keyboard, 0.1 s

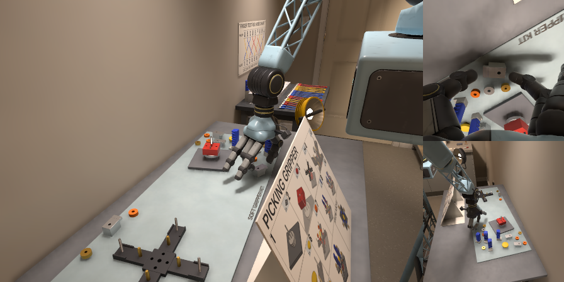R 150 455 771, -1 100 0, -82 -1 -58, 59, tips 0 -43 166, 30 125 157, 0 40 168, -30 125 157. Camera 505, -2 43 90, 100 4 0

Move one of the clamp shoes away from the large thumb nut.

> f10 x1 thumb 0 1 -1
